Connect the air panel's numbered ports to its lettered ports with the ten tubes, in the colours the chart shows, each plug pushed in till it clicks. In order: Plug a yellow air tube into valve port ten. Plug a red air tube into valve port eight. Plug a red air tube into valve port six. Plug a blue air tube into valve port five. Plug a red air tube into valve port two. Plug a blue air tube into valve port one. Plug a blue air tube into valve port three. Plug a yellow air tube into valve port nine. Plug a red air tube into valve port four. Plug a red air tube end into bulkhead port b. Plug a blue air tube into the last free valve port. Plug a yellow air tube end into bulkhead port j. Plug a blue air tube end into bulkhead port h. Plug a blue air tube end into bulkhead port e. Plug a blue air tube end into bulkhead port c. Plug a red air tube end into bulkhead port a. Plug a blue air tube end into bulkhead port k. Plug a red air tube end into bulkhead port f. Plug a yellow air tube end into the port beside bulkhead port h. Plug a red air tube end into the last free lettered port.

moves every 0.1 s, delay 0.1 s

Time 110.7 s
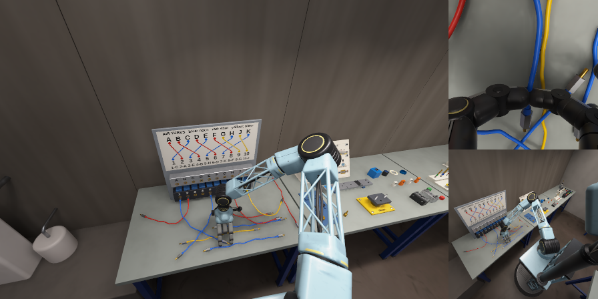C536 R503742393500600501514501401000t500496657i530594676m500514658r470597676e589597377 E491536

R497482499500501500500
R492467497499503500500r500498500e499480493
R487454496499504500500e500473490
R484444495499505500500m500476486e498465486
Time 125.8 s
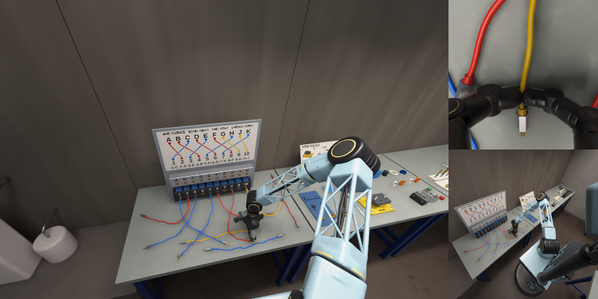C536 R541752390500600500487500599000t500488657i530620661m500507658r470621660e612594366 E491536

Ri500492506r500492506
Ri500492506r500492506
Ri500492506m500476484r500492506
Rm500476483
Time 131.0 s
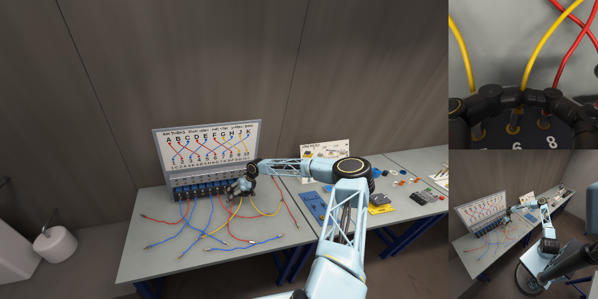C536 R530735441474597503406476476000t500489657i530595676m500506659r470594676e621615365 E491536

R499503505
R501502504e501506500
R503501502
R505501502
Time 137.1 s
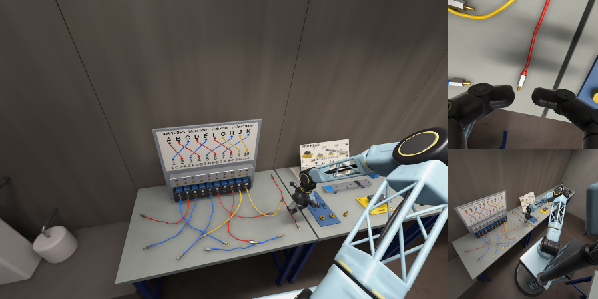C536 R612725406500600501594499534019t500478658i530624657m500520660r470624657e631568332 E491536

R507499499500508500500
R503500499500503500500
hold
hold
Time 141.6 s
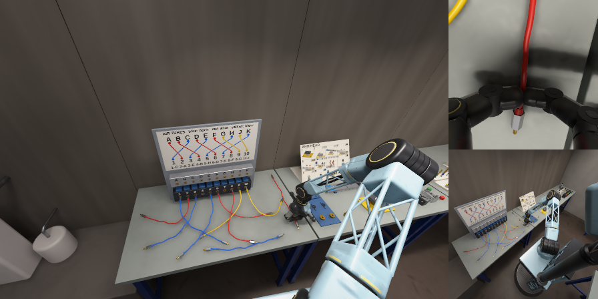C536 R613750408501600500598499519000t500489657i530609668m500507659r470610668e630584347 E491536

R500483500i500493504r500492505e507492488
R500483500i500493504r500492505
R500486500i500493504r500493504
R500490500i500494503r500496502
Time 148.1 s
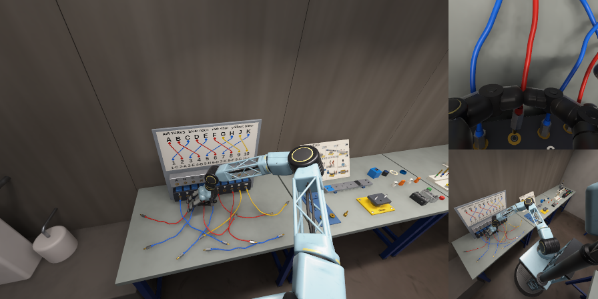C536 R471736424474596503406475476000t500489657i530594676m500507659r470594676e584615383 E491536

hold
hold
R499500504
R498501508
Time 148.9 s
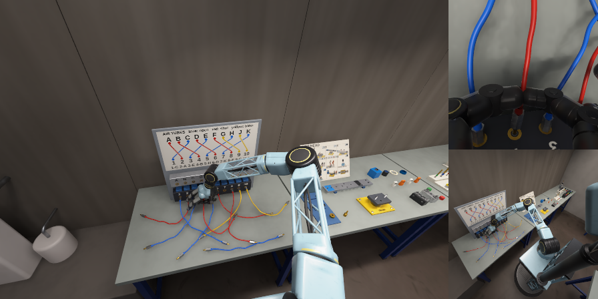C536 R470736428474596503406475476000t500489657i530594676m500507659r470594676e582617384 E491536

R497504507
R498501506
R501500504
R504499503
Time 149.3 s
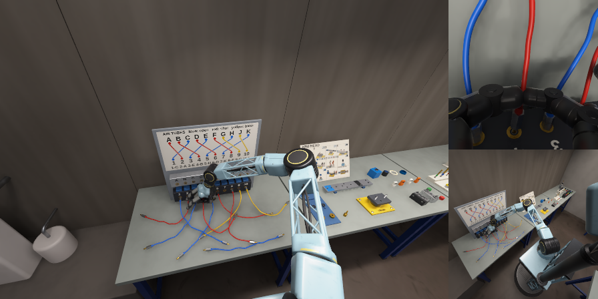C536 R469738431474596503406475476000t500489657i530594676m500507659r470595676e581619385 E491536

R506497503
R505497502
R503498502
Rm500474482
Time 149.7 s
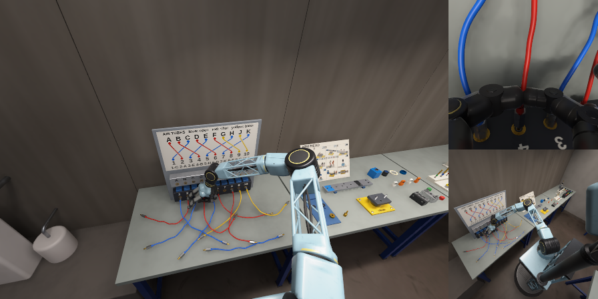C536 R471737431474596503406475476000t500490657i530594676m500507659r470595676e582619384 E491536

hold
hold
R500500504
R498500507
R497500509
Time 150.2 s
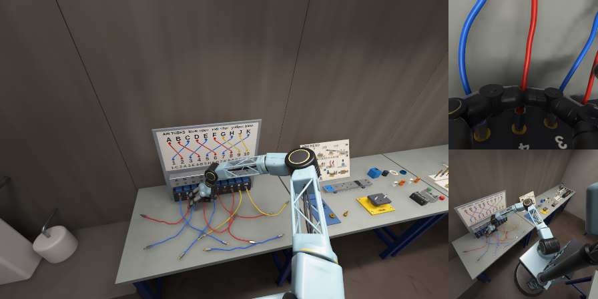C536 R471737432474596503406475476000t500489657i530594676m500507659r470595676e582619384 E491536

R497500512500499500500
R498501512
R498501513e496509502
R499501513
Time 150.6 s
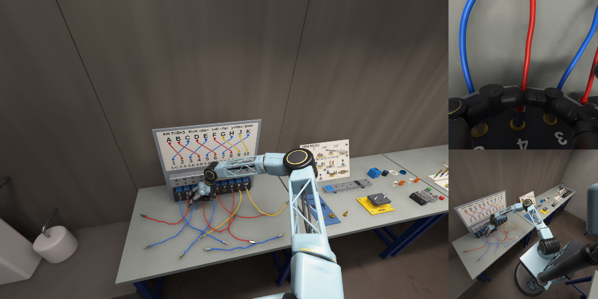C536 R469737434473596502406475475000t500490657i530594676m500507659r470595676e580620385 E491536

R499501512m500474481
hold
hold
R500501509
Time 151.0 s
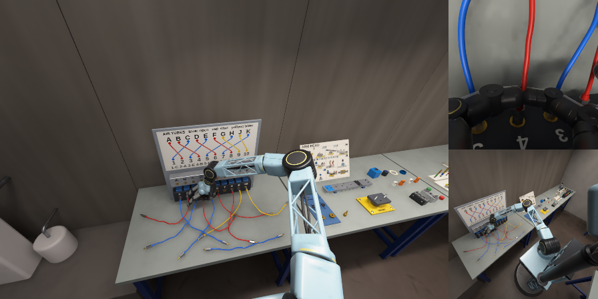C536 R469737436474596503406475475000t500489657i530594676m500507659r470596675e580621386 E491536

hold
Ri500501500m500474482
R501501505t500509493i500508497m500483487r500505498
R502501501t500498499i500520489m500499496r500512493
R502501498t500490501i500522487m500511500r500516491
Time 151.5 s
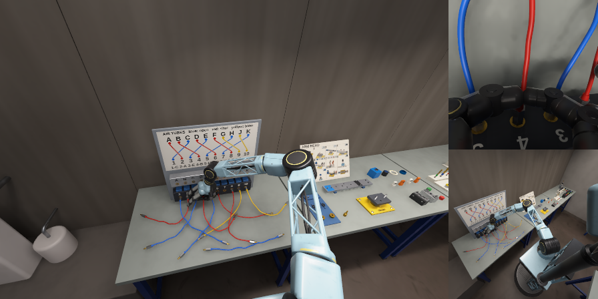C536 R469737435473596503406475475000t500489657i530597675m500507659r470597675e580621385 E491536

R502500497t500488501i500519487m500513501r500522485
R502500497t500488502i500514489m500511501r500518487
R503501497t500489502m500506501
Rt500490502m500501500
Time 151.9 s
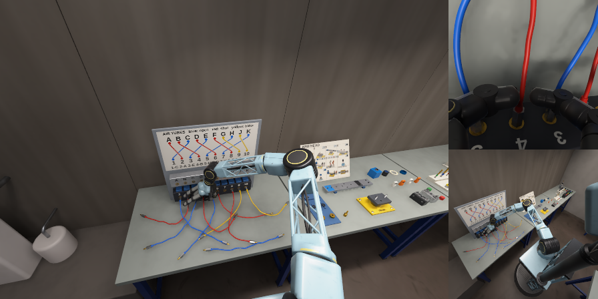C536 R469736434474596503407475474013t500483656i530620661m500519660r470619661e581620385 E491536

Rt500491502
Rt500491502r500501499
Rt500492503m500499500
R504500499
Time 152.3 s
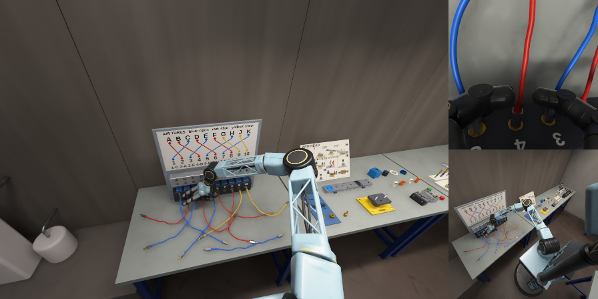C536 R469736433474597503407476474019t500478656i530625657m500520660r470624657e581620385 E491536

R505494497499502500500t500493503
R509486493499503499500
R522477484500508498500e517472491
R535474477499514495500t500497502e523460486
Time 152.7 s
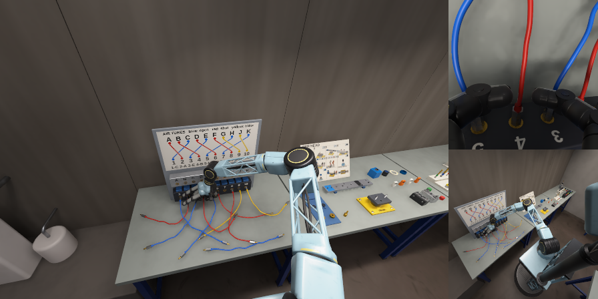C536 R470734432475597502406476476022t500475658i530625657m500520660r470625657e582617384 E491536

R548482472498520493500t500503500e523456483
R556494472496525491500t500506499e520459482
R562498472495526491500e520464481
R562496473494526491500t500504499e520468481
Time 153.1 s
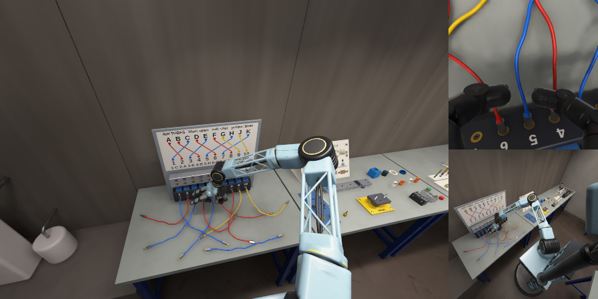C536 R490727422485599506401485503023t500474659i530625657m500520660r470625657e591599377 E491536

R557494476494523492500t500502499e519473482
R549495480494520493500e516479484
R536496486495515495500e512486488
R522497491497509497500e506493493
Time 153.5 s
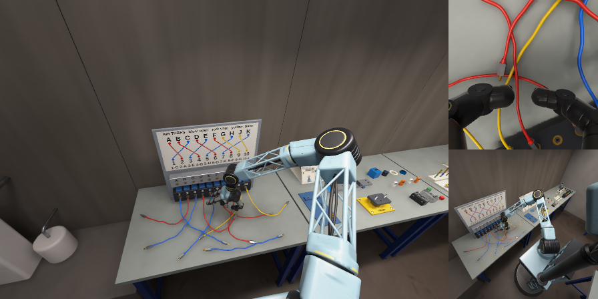C536 R514725411497600502407497537019t500478658i530625657m500520660r470625657e600587369 E491536

R510498496498504498500e502497497
hold
R500500500
hold
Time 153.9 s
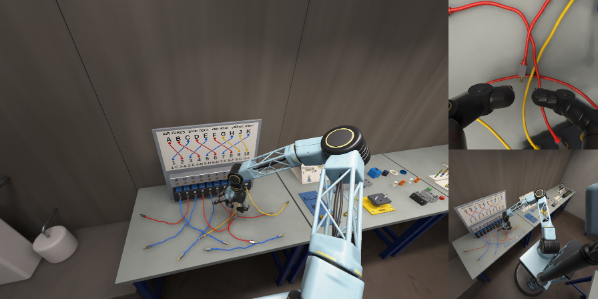C536 R520723409500600500411500545019t500478658i530625657m500520660r470625657e602585367 E491536

R500501500
R499506498
R498513495500501500500
R497525492500502500500e494513509
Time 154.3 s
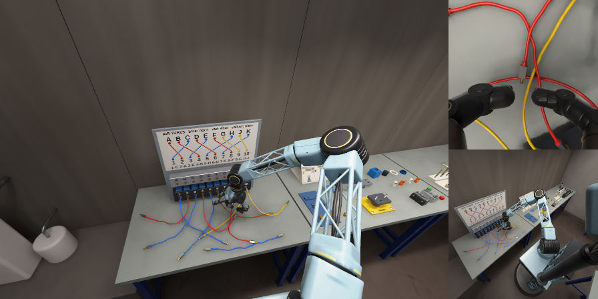C536 R520725408500600499411501545019t500478658i530625657m500520660r470625657e601585367 E491536

R495534490500502500500e493519512
R496540490500502500500e491524514
R496538492501502500500e491524513
R498532494e493521510
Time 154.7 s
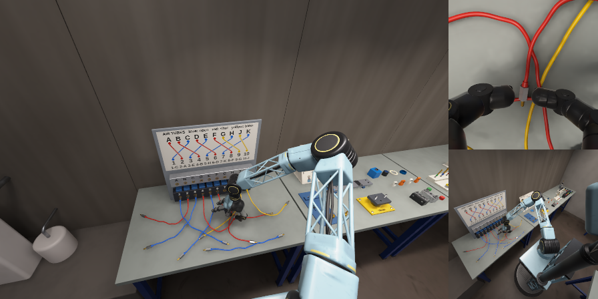C536 R518741404501600499412501548019t500478658i530625657m500520660r470625657e598593372 E491536

R499525496501501500500e495517507
R499517498
R500511499500500500500i500499501
hold
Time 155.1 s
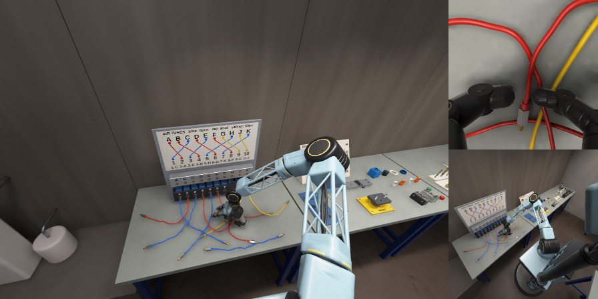C536 R517750403501600500413501549019t500478658i530626656m500520660r470625657e596600375 E491536

hold
hold
Ri500498502
Rt500502500i500499501m500498500
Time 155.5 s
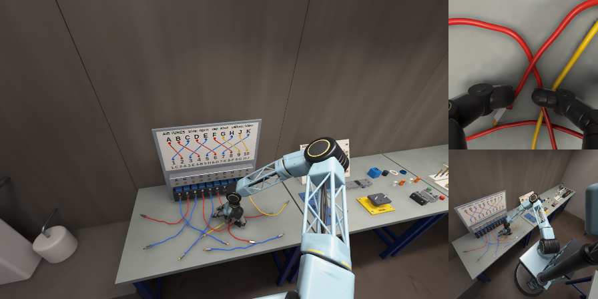C536 R517750403500600500413500549019t500478658i530625657m500520660r470625657e596601376 E491536

Rt500505500i500500499m500495500
Ri500500499
R500501500t500504500i500501499m500495500
Rt500504500m500495500
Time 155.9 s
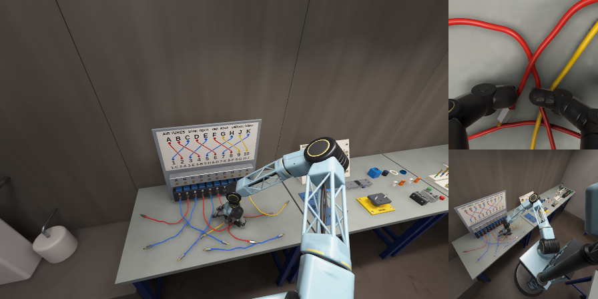C536 R517750403501600500413501549012t500482658i530624657m500517660r470625657e596601376 E491536

Rm500495500
Rt500504500m500495500
Rt500504500m500495500
Rt500504499m500495500
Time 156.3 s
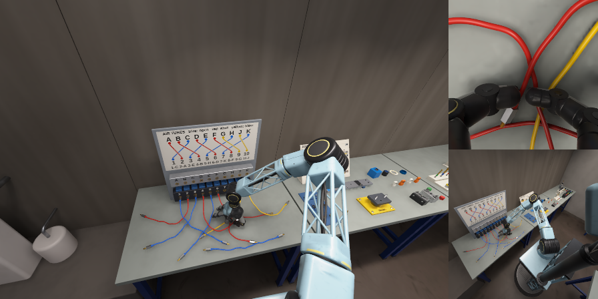C536 R517751403501600500413501549004t500485658i530625657m500512660r470625657e596601376 E491536

Rt500504499m500495500
Rt500505500m500495500
Rm500499499
Rt500501499m500498499
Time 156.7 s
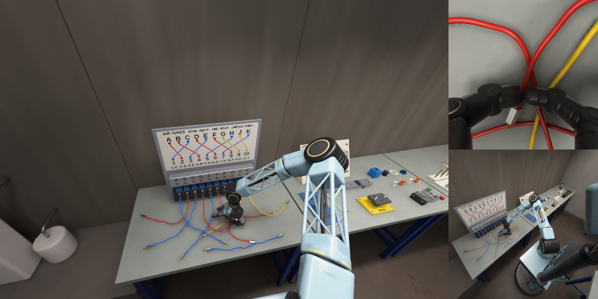C536 R517750403501600500413501549000t500488659i530625657m500510661r470625657e596601376 E491536

Rt500508494i500496503m500487492r500496503
Rt500513490i500493506m500477485r500493506
Rt500517487i500493506m500471479r500492506
Ri500492506m500472480r500492506
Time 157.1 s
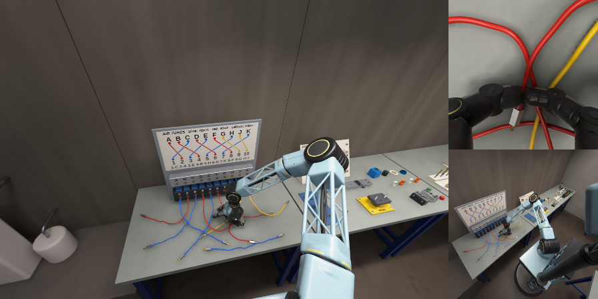C536 R517751403501600500413501549000t500489659i530620661m500510660r470620660e596601376 E491536

R500499500i500492506r500492506
R500497500i500492506r500492505
R500493500i500492505r500492505
R500489500i500492505r500492505
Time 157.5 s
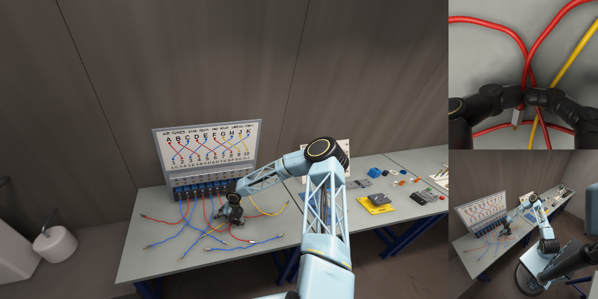C536 R517750403501600500413501549000t500489659i530611668m500509660r470610667e596601376 E491536

R500485500t500517487i500492505r500493504
R500483499i500492505r500493504e504489495
R500483499i500492504m500472480r500493504e504490495
R500486500i500495502r500494503e503491496
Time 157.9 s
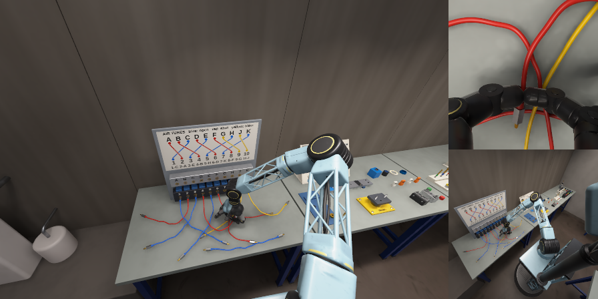C536 R518743403501600500413501549000t500489659i530602674m500509660r470602672e597596374 E491536

R500491501i500497501r500494503e502494497
Rt500518487i500497501
hold
R500500500
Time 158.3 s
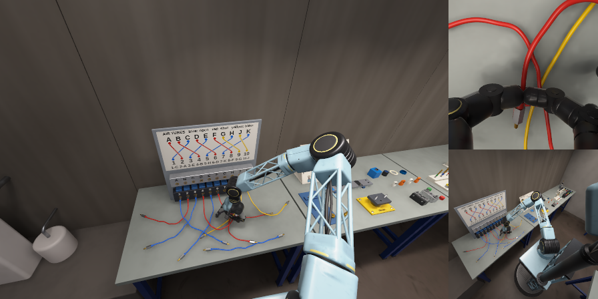C536 R517740403501600500413501549000t500489659i530596675m500509661r470596675e598594373 E491536

Rr500499501
R498495500
R495488501500499500500
R484480503502494501500
R468474505503488503500e489490501
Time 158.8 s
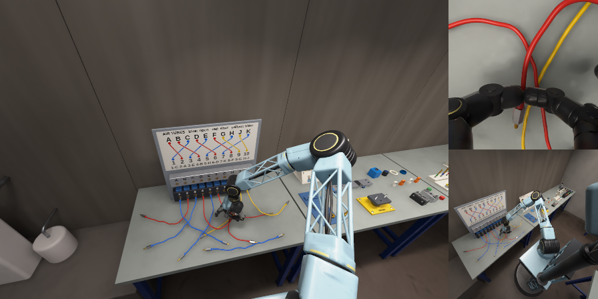C536 R516737404501600500412500548000t500489659i530595676m500509661r470595676e597592372 E491536

R453472507504484504500e484494504
R445474509505482505500e479497507
R441474508505480505500m500472479e478499508
R441472506505480506500e478501508
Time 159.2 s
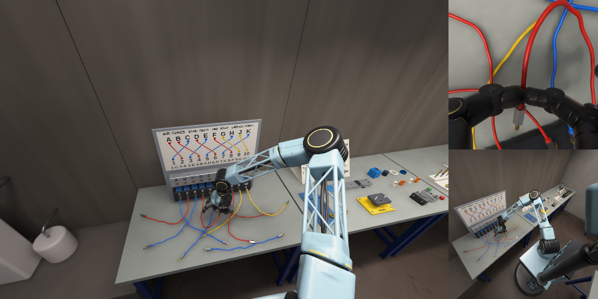C536 R495726407493600506403492525000t500489659i530595676m500509661r470595676e591589374 E491536

R442470503504482506500e482499506
R444467502503483507500e482499505
R444466502503483507500e482502506
R444466504503483507500e481506507
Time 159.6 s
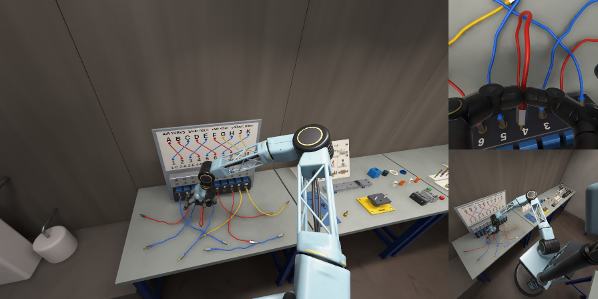C536 R470712409483598508401483497000t500489659i530595676m500509661r470595676e581589377 E491536

R449474511502485506500e480512509
R458486521501489505500e480519511
R471496524500493503500e484519510
R485503519500497502500e490515507
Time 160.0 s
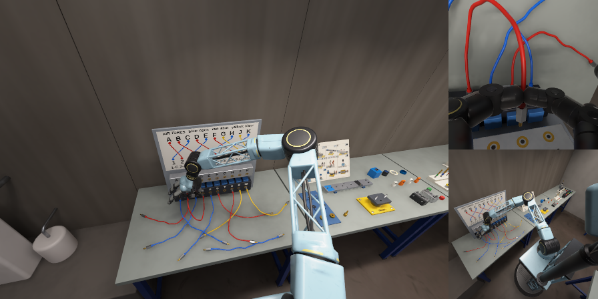C536 R450703415474597505406476477000t500489659i530595676m500509661r470595676e573593380 E491536

R495504511e496510504
R499502504
hold
R501500500501500500500
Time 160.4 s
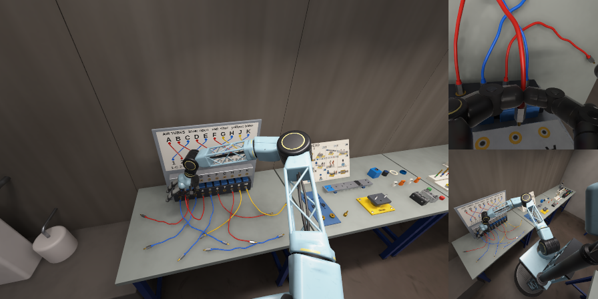C536 R447704419473596505406475476000t500489659i530595676m500509661r470595676e569598383 E491536

R501500500
hold
hold
R500499503
R500497508
